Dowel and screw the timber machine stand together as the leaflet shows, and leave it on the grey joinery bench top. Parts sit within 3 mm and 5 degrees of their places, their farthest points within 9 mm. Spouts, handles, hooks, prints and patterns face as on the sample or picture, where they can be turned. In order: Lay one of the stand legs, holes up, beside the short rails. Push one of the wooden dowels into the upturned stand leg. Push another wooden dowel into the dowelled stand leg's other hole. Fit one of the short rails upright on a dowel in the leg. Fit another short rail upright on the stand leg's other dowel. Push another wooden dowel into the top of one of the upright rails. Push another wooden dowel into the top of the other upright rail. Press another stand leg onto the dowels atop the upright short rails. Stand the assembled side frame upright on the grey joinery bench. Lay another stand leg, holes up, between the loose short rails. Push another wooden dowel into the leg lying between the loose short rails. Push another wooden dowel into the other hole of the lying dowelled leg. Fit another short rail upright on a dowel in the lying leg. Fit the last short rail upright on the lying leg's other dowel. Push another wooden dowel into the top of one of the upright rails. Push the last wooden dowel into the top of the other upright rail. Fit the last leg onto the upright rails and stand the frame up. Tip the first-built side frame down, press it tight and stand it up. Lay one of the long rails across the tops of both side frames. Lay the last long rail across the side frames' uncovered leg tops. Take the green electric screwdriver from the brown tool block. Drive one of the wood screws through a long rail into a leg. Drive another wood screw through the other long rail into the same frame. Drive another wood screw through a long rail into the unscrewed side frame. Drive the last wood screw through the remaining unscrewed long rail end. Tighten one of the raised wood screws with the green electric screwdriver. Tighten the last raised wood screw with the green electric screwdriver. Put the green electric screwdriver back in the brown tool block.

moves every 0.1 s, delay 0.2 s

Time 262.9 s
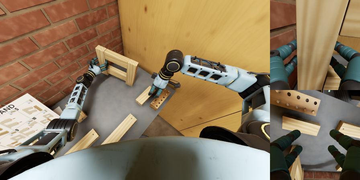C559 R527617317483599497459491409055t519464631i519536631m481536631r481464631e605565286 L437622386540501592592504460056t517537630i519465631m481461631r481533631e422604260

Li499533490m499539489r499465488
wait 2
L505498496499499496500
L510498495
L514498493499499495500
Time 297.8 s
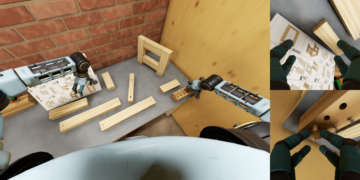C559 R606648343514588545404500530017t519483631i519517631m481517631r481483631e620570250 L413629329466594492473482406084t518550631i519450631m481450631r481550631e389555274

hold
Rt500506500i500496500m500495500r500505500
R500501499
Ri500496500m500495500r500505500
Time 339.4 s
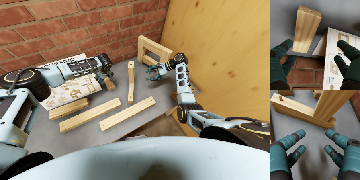C559 R528635357432573507475469592031t519478631i519525631m481525631r481475631e562606277 L443640360471592526426495433084t518550631i519450631m481450631r481550631e416563289

R512514491504493492500t500504499i500495499m500495499r500505499 L493530511504516500500
Rt500510496i500485495m500485495r500515495 L487527504504512500500e498511496
Rt499500500i500499500m500499500r500502500 L488518500
Rt500497501 L493509498501504499500
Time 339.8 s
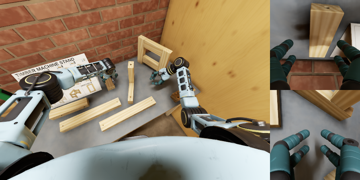C559 R534642353442581505461467586017t519484631i519517631m481517631r481482631e566607274 L445650367478591535413498451084t518550631i519450631m481450631r481550631e418569288

R500499499
hold
L500499499
hold
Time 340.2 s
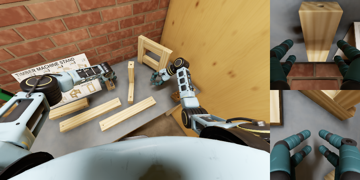C559 R534643353442582505461467586017t519483631i519516631m481516631r481484631e566607274 L443654367481591537411500455084t518550631i519450631m481450631r481550631e417569288

hold
R499500499
hold
hold
R499499499
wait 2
L499506499501499500500
L498512500
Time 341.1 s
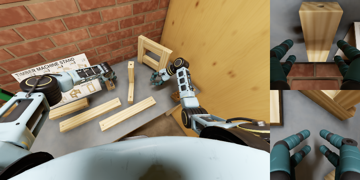C559 R534643353442581505461467586017t519483631i519517631m481517631r481483631e566607274 L443654367481591537411500455084t518550631i519450631m481450631r481550631e417569288

L498517500
L498518500t500493500i500506500m500506500r500494500
L499518499t500487500i500512500m500512500r500488500
L499516498t500487500i500512500r500488500
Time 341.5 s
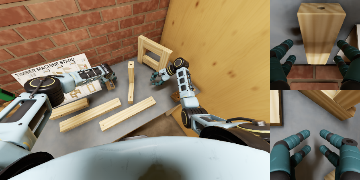C559 R534643353442581505461467586017t519483631i519517631m481517631r481483631e566607274 L442657367481591538411500454084t518550631i519450631m481450631r481550631e419571288

L500511498t500501500i500511500m500511500r500489500
Lt500484498i500525496m500525496r500475496
Lt500467491i500548482m500548482r500451482
Lt500453480i500561462m500561462r500437461
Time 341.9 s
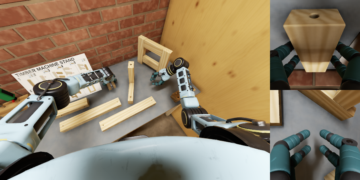C559 R534643353442581505461467586017t519483631i519517631m481517631r481483631e566607274 L442663367481591538411500454062t518539631i519461631m481461631r481539631e423575287

Lt500458484i500558467m500557467r500440466
Lt500464488i500553474m500552474r500446473
Lt500469491i500547480m500547480r500452480
Lt500473493i500543484m500542484r500456484
Lt500475495i500539487m500539487r500460487
Lt500477495i500537488m500537488r500462488
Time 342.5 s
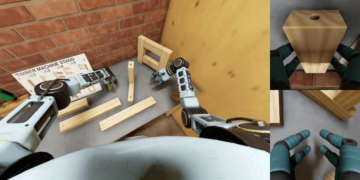C559 R534643353442581505461467586017t519483631i519517631m481517631r481483631e566607274 L442664367481590538411500454056t518536630i519464631m481464631r481537631e423575287

Lt500478495i500536489m500535489r500463489
L500498499t500478496i500535490m500534490r500464490
L500489499m500535490
L501478498499499499500t500479496
L506468497495495494500m500535489
L511464495491492489500
L516463493488489486500t500478496i500536489m500536489r500463489
L518463491487488485500
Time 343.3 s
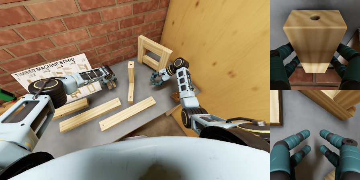C559 R534643353442581505461467586017t519483631i519517631m481517631r481483631e566607274 L443657367483592535413502451056t518537630i519464631m481464631r481537631e419571287

L519465488486487485500e501486505
L520466486487487484500e499487505
L520468484487487484500
L519469482488487483500
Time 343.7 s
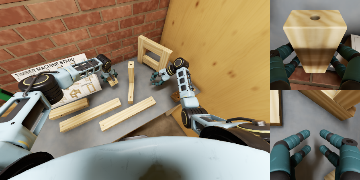C559 R534643353442581505461467586017t519483631i519517631m481517631r481483631e566607274 L450645363496598518422508438056t518537630i519464631m481464631r481537631e418566289

L518470480488487483500
L517470479488487483500
L517471478489487483500
L517473477489488482500
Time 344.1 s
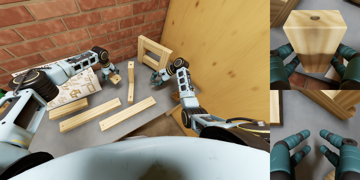C559 R534643353442581505461467586017t519483631i519517631m481517631r481483631e566607274 L456636358512599506433512427056t518537630i519464631m481464631r481537631e415564288

L517475476489488482500
L517476475489488481500
L518477474490488481500
L518479474490488481500e480505486
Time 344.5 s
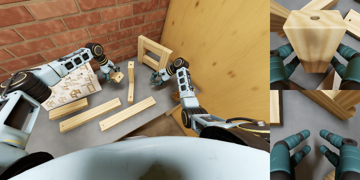C559 R534643353442581505461467586017t519483631i519517631m481517631r481483631e566607274 L463626350534594496450514415056t518537630i519464631m481464631r481537631e407565284

L519481473490488481500
L520482473490488480500
L521485473491489480500
L522488473491489480500
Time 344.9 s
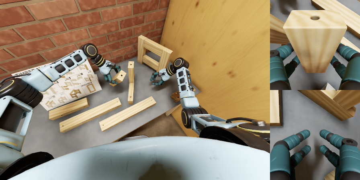C559 R534643353442581505461467586017t519483631i519517631m481517631r481483631e566607274 L470619341555583492466514407056t518537630i519464631m481464631r481537631e399567279

L524492473491489480500
L526496474491490479500
L527504476491490479500
L525510480491490480500
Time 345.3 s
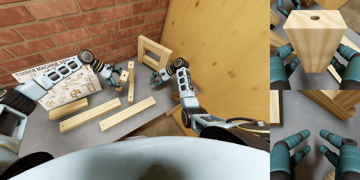C559 R534643353442581505461467586017t519483631i519517631m481517631r481483631e566607274 L479615332574567493482510402056t518537630i519464631m481464631r481537631e394573272

L520517485492492483500
L514520490494493486500
L507516494496496491500
hold
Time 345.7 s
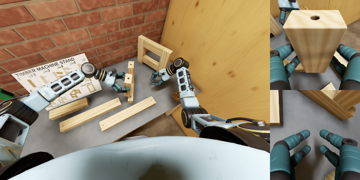C559 R534643353442581505461467586017t519483631i519517631m481517631r481483631e566607274 L486617327586550496493503400056t518537630i519464631m481464631r481537631e394580267

L500502499
hold
hold
L500502499501500500500
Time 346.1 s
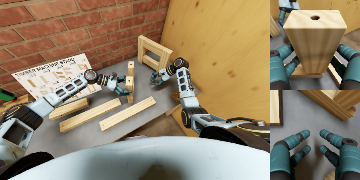C559 R534643353442581505461467586017t519483631i519517631m481517631r481483631e566607274 L488621325590543497497500400056t518537630i519464631m481464631r481537631e396584265

L500505498
L500506498
L500506499501500500500
L500505499
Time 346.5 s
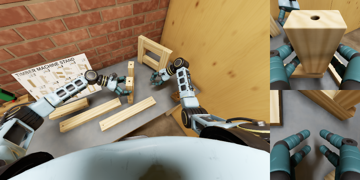C559 R534643353442581505461467586017t519483631i519517631m481517631r481483631e566607274 L488623325590543497497501400056t518537630i519464631m481464631r481537631e396585264

L500505499
hold
hold
hold
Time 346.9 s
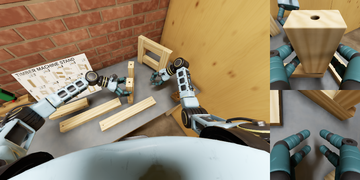C559 R534643354442581505461467586017t519483631i519517631m481517631r481483631e566607274 L488625326590543498497501400056t518537630i519464631m481464631r481537631e396585264

L500504499
L500507499
L500510499
L500512499
L500513499e504502502
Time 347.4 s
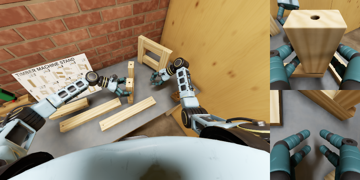C559 R534643354442581505461467586017t519483631i519517631m481517631r481483631e566607275 L488625326590543498497501400056t518537630i519464631m481464631r481537631e397586265

L500514499
L500513499t500477495i500535489m500535489r500464489
hold
hold
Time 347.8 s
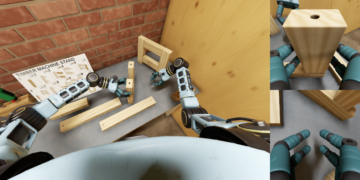C559 R534643354442581505461467586017t519483631i519517631m481517631r481483631e566607275 L488628326591542498497502400056t519537630i519464631m481464631r481537631e398587265

hold
L500504499t500483497i500527494m500526494r500472494
L500500499t500494499i500509499m500509499r500490499
Lt500501500i500499500m500499500r500501500
L500500499t500503500i500497500m500497500r500503500
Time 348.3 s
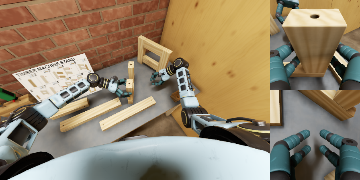C559 R534643354442581505461467586017t519483631i519517631m481517631r481483631e566607276 L488628326591542498497502400057t519536630i519464631m481464631r481537631e398587266

Lt500505500i500495500m500495500r500505500
Lt500508500i500492500m500491500r500508500
Lt499506501i500494500m500493500r500506500
L500499499m500496500r500503500
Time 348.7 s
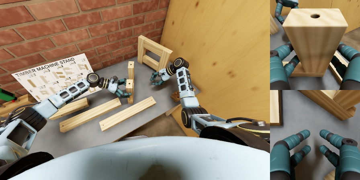C559 R534643354442581505461467586017t519483631i519517631m481517631r481483631e566607274 L488628325590543498497501400065t519541630i519460631m481460631r481541631e397586264

Lt500500501i500499500
Lt500499500
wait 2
L501489499
L502478499
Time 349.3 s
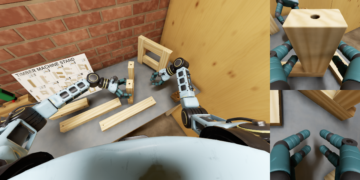C559 R534643353442581505461467586017t519483631i519517631m481517631r481483631e566607274 L488628325590543498497501400074t519545631i519455631m481455631r481545631e397586264

L503464499
L504457498
L504452498
L504452498e491481507
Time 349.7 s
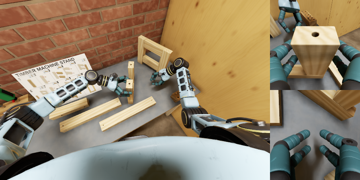C559 R534643353442581505461467586017t519483631i519517631m481517631r481483631e566607274 L489618326590543498497502400073t519545631i519455631m481455631r481545631e395583265

L504459498e493482507
L503468498
L502481498
hold
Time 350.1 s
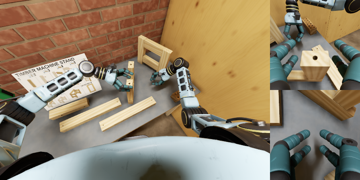C559 R534643354442581505461467586017t519483631i519517631m481517631r481483631e566607274 L490605325590543498497502400073t519545631i519455631m481455631r481545631e392578267

L500497499
Lt500494500i500506500m500506500r500494500
Lt500488500i500512500m500512500r500488500
Lt500488500i500512500r500488500
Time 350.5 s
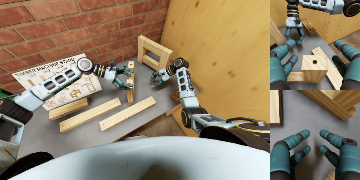C559 R534643354442581505461467586017t519483631i519517631m481517631r481483631e566607274 L490601325590543498497501400072t519544631i519456631m481456631r481545631e392576267

Lt500488500i500512500m500512500r500488500
Lt500495499i500507499m500507499r500493499
Lt500480495i500530491m500530491r500470491
Lt500494499i500509498m500509498r500491498
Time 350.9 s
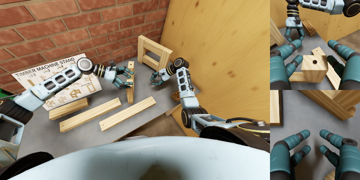C559 R534643353442581505461467586017t519483631i519517631m481517631r481483631e566607274 L490601325590543498497501400044t519530631i519469631m481469631r481531631e392576267

Lt500479494i500530489m500530489r500470489
Lt500508503i500489504m500489504r500511504
Li500487504m500487504
hold
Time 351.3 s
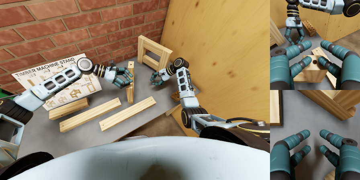C559 R534643353442581505461467586017t519483631i519517631m481517631r481483631e566607274 L490601325590543498497501400007t519514627i519491626m481490626r481510626e392576267

hold
hold
hold
hold
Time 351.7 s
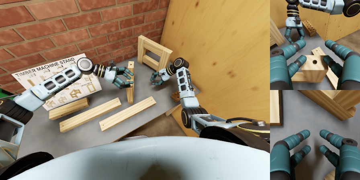C559 R534643353442581505461467586017t519483631i519517631m481517631r481483631e566607274 L490601325590543498497501400037t519527631i519473631m481473631r481527631e392576267

hold
L500500499
L500503499
L500506499
L500509499
L500509499
L500510498
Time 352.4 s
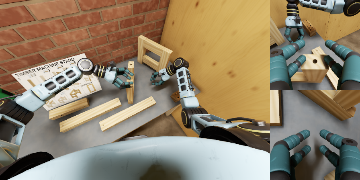C559 R534643353442581505461467586017t519483631i519517631m481517631r481483631e566607274 L490603325590543498497501400037t519527631i519473631m481473631r481527631e392576267

L500511498
L500514499
L500517500
L500516501
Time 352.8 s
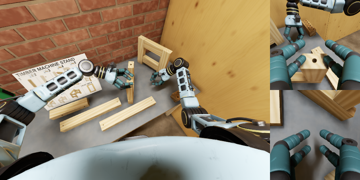C559 R534643354442581505461467586017t519483631i519517631m481517631r481483631e566607275 L490604326591542498497501400037t519527631i519473631m481473631r481526631e392577268

Lr500502501
hold
Lm500501500r500503501
hold
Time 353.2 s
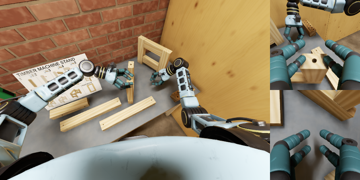C559 R534643354442581505461467586017t519483631i519517631m481517631r481483631e566606276 L490604327591541498497501400037t519527631i519473631m481473631r481526630e393578269

Lr500503502
Lm500500501
R501500501 L500514500
R507500498503497496500 L500505500
R515499495505495492500 L499495500r500503502
R523498492508492487500 L497487502
R528496490510490485500 L492482504r500503502
R530494488512489483500 L480486507r500499500
